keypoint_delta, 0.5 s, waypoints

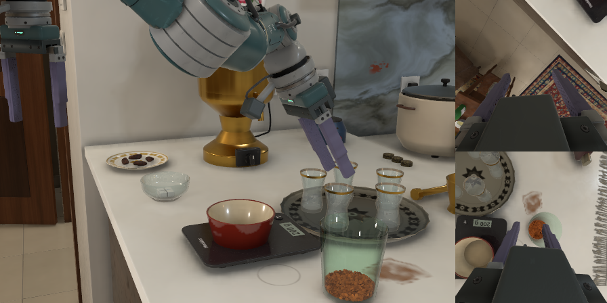R 167 230 750, 47 88 9, 35 -9 -93, 42. L -294 163 784, 0 100 0, 91 0 -41, 80. Camera 419, 0 27 96, 100 -1 0

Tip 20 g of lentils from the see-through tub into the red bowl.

R500537500 L500537500
